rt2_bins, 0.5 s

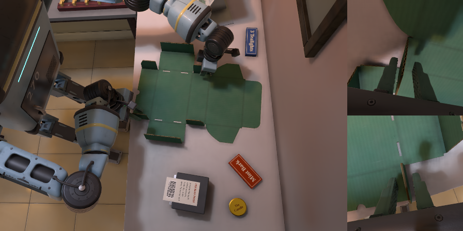R 389 -26 56, 42 1 -91, 4 -100 0, 25. L 599 201 45, -23 -2 -97, 5 -100 1, 25. Base. Camera 660 -291 1005, -14 28 -95, 98 19 -9

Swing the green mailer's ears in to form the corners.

0 128 128 128 127 128 128 208 128 128 127 128 128 128 212 128 128 128
